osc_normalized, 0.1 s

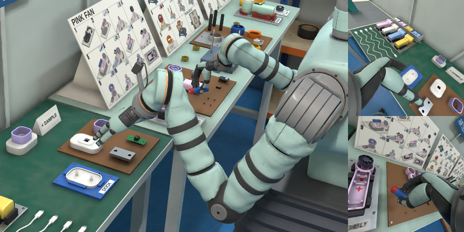R 434 -309 76, 11 13 -98, 78 -62 1, 13, tips 13 27 104, 20 53 105, 6 52 106. L 486 177 175, 51 -56 -66, -35 -83 43, 81, tips 13 10 103, 18 -89 104, 3 -90 105. Base. Camera -34 1239 897, 29 -82 -50, -92 -38 10

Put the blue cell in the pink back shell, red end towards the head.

[0.028, 0.079, 0.002, 0.005, -0.008, -0.198, 0.99, 0.000, 0.000, 0.000, 0.000, 0.000, 0.000, 0.000, 0.000, 0.000, 0.000, 0.000, 0.000, 0.000, 0.000, 0.000, -1.00, 0.000, 0.000, 0.000, 0.000, 0.000, 0.000, 0.000, 0.000, 0.000, 0.000, 0.000, 0.000]
